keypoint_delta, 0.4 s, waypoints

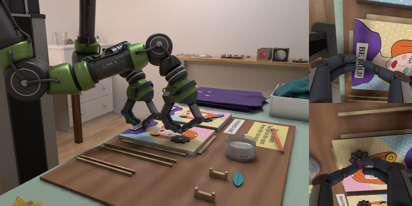R 72 273 722, -1 100 0, -88 0 48, 5, tips 0 -12 128, 12 10 130, -12 10 130. L -45 296 835, 0 100 0, 87 0 -49, 12, tips 0 14 128, 12 -16 130, -12 -16 130. Base. Camera 1101, 0 25 97, 100 0 0

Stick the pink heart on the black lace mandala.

R501520500497500503507500497t500507496i500494497m500494497 L500501499489500507510500495t500493496i500507497m500507497 B500501500
